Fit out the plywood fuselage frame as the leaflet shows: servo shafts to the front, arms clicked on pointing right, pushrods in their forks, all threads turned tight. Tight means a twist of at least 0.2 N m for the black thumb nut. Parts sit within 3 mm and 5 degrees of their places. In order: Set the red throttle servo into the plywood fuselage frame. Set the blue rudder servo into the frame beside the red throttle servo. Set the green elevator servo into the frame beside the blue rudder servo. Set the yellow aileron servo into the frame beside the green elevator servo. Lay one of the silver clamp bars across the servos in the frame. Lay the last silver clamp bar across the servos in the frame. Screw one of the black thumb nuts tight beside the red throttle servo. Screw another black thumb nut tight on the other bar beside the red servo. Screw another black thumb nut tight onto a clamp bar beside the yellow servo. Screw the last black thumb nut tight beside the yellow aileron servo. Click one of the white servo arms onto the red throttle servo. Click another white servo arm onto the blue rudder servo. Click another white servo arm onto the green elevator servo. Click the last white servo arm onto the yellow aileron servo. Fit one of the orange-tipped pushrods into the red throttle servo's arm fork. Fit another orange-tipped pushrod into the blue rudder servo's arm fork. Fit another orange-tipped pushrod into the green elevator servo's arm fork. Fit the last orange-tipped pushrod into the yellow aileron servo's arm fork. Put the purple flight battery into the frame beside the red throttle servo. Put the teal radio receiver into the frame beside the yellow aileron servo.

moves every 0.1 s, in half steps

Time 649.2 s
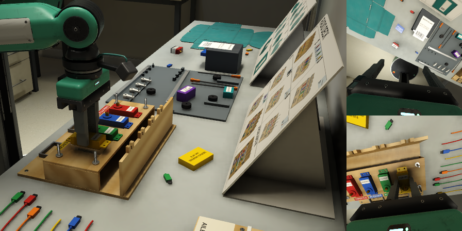C525 R464592413499600500472500404028e372542414 L509530603500600500502500400110e464488685

R498518503
R499510502
R499504502
R499502502
hold
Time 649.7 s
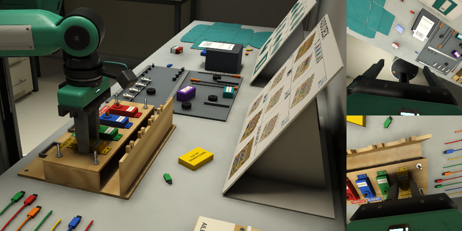C525 R465594413499600500472500404028e372541414 L509530603500600500502500400110e464488685

R497498501500500500510
hold
hold
hold
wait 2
R498482503
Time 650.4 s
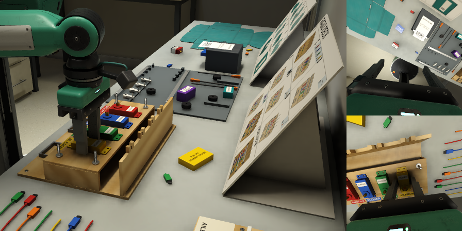C525 R464594413499600500472500404038e372541414 L509530603500600500502500400110e465488685

R498468503e507504500
R501458510500496500500
R507456523500490500500
R517462553500480500500
R528470581500468500500
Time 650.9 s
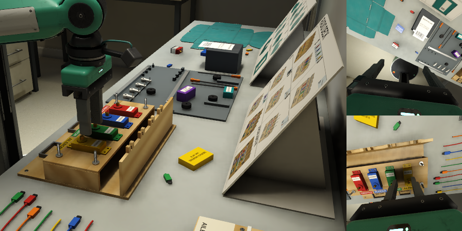C525 R466585418499600500479500402038e375540414 L509530603500600500502500400110e464488685

R538478606499456502500
R544484619500450500488
R548490628500448500500
R548492628500448500500
R549494627502448501500
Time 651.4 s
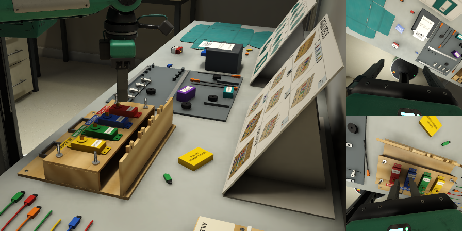C525 R478582448498600499523499403026e394527412 L510530603500600500502500400110e465488685

R549496627503448499500
R550500628503448499500e617440528
R549502629501446498500
R550504628501448498500
R550508628503448499500
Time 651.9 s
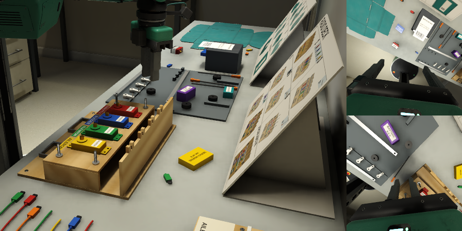C525 R492583481499600499565500424026e424513420 L510530603500600500502500400110e464488684

R550512625503448499500e622466566
R550516625501448498500e620472576
R548522624501448498500e614484582
R545530622501450498500e606500587
R539536604501456498500e588510578
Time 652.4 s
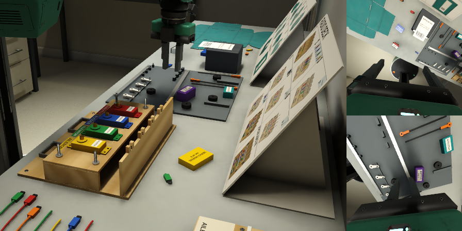C525 R504588513499600499593501462026e454507440 L510530604500600500502500400110e464488685

R530540577501466498500e566514564
R519536545503480499500
R508528521
R503514507
hold
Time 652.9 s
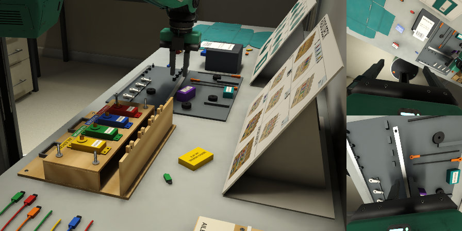C525 R509597525499600500598501478026e464511450 L509530604500600500501500400110e464488685

hold
hold
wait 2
R497500498
hold
hold
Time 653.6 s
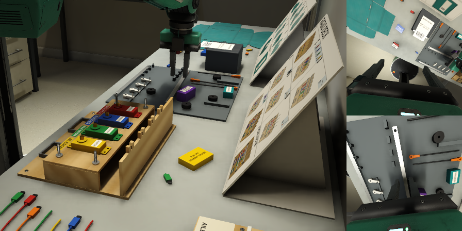C525 R509597524499600500598501478026e464511450 L509530604500600500502500400110e464488685

hold
R499506502498500499500
R500514500
R498524499
R498530499
R497526501
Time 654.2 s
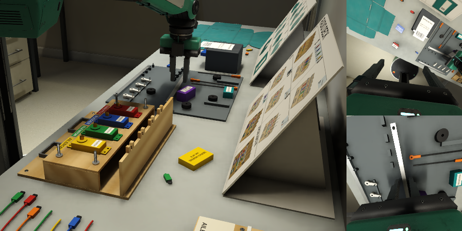C525 R509602524499600499598501478026e465513450 L509530604500600500502500400110e464488685

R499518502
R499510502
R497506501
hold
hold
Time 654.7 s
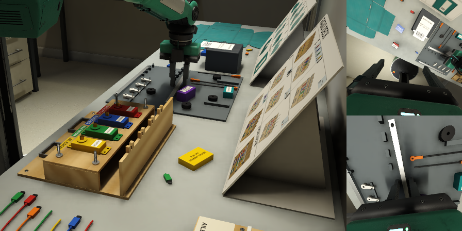C525 R509605524499600499598501478026e465515451 L509530604500600500502500400110e464488685

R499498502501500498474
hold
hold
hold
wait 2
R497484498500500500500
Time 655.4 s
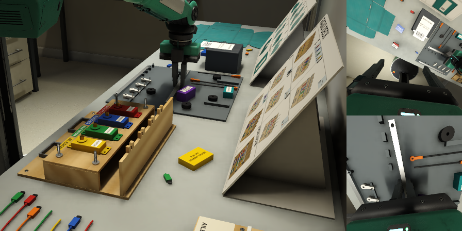C525 R509605524500600500598500478011e465515451 L509530604500600500502500400110e464488685

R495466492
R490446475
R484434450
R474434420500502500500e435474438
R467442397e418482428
